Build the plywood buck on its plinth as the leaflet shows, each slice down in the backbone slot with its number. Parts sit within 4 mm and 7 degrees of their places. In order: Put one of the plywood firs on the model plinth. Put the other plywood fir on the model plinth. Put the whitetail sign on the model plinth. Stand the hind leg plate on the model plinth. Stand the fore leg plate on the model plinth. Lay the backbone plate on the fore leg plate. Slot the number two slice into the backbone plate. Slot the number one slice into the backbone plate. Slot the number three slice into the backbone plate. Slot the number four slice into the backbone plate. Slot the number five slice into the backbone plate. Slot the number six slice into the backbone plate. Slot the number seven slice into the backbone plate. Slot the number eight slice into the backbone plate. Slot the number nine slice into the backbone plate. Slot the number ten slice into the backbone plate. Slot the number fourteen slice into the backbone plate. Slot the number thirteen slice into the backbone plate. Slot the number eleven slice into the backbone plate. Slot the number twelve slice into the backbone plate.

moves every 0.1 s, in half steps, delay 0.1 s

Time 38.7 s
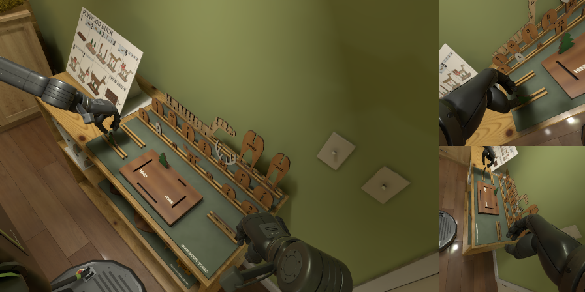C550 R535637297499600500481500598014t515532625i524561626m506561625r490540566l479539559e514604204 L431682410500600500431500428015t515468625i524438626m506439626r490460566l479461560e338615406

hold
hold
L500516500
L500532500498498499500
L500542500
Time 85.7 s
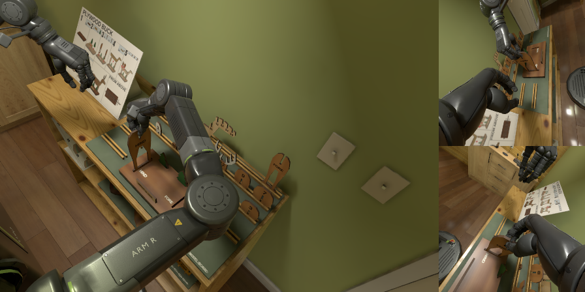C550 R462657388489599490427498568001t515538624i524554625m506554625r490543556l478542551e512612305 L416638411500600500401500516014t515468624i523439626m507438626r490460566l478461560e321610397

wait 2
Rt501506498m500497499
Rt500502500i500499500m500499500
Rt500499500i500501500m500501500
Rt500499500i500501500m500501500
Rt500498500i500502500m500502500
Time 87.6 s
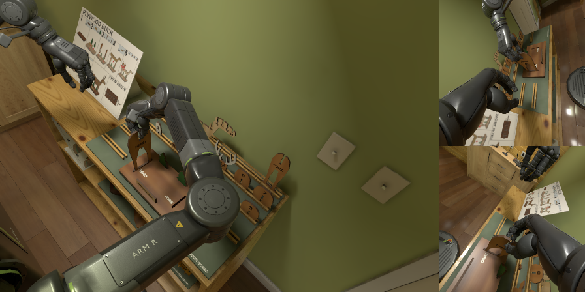C550 R462658388489599492427497568014t515532625i524561626m506561626r490541566l479539559e513613304 L416638411500600500401500516014t515468624i523439626m507438626r490460566l478461560e321610397

R501454498500502500500e499470502
R510436497499510498500e501454498
R524428495499518498500e508452485
R550430491499528498500e517450468
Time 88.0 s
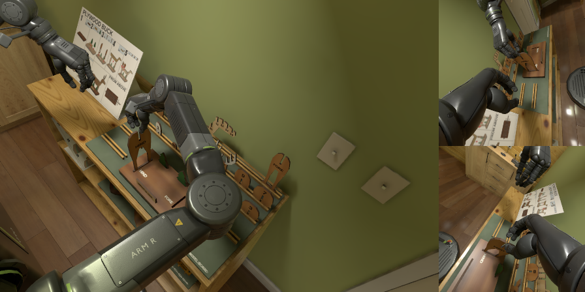C550 R463650388490599492429498570014t515532625i524561626m506561626r490540566l479539560e513608303 L416638411500600500401500516014t515468624i523439626m507438626r490460566l478461560e321610397

R576442487499534498500
R592454487501536496500
R598466485499536496500
R598476487499536496500
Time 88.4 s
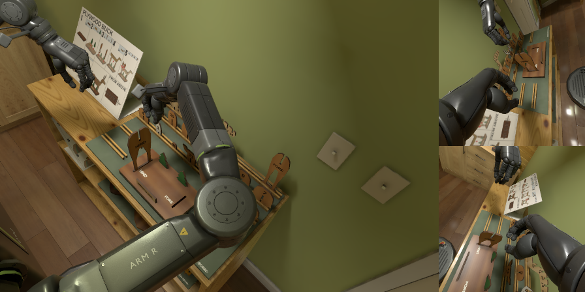C550 R477638386490599495447499585014t515532625i524561626m506561626r490540566l479539560e518599295 L416638410500600500401500516014t515468624i523439626m507438626r490460566l478461560e321610397

R599482489499536496500
R598486487501536496500e514480464
R600490486501538496500
R602492486501538496500
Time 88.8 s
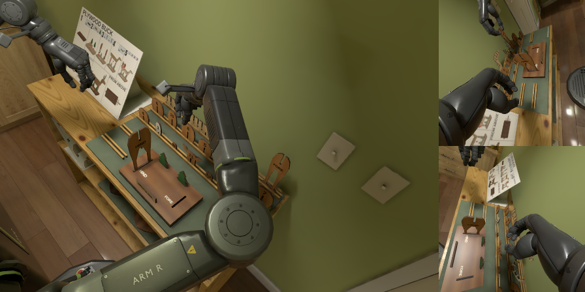C550 R498634384491600496471501596014t515532625i524561626m506561626r490540566l479539560e522595287 L416638411500600500401500516014t515468624i523439626m507438626r490460566l478461560e321610397

R600498486499536496500
R600498486499536496500
R598502487499536496500e504494484
R600504486501536496500e503492489
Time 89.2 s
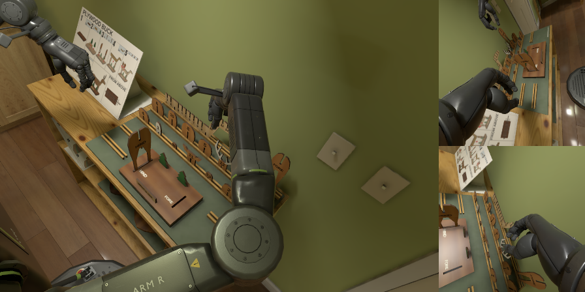C550 R520634382493600498498502600014t515532625i524561626m506561626r490540566l479539560e524594281 L416638410500600500401500516014t515468624i523439626m507438626r490460566l478461560e321610397

R600506486501536496500
R600510486499536496500
R600514486499536496500
R598520487499536496500
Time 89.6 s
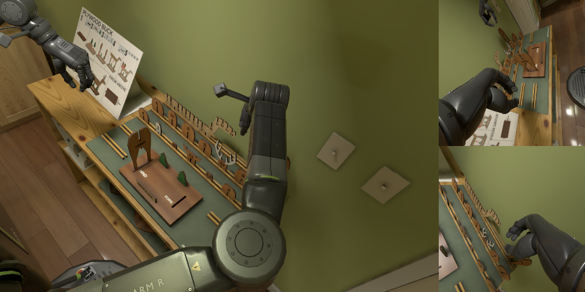C550 R541635380495600499525502597014t515532625i524561626m506561626r490540566l479539560e524594280 L416638410500600500401500516014t515468624i523439626m507438626r490460566l478461560e321610397

R597522487501536496500
R595528488500538494500e492508523
R590534487500536494500
R576538489501532496500
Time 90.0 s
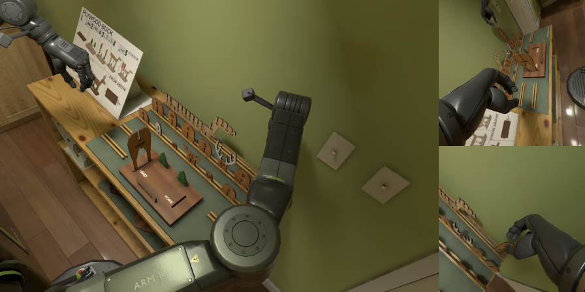C550 R562641378498600500550501587014t515532625i523561626m506561626r490540566l479539560e523596283 L416638411500600500401500516014t515468624i523439626m507438626r490460566l478461560e321610397

R560544492499528498500
R536542495499520496500
R518536497501516496500
R505518496
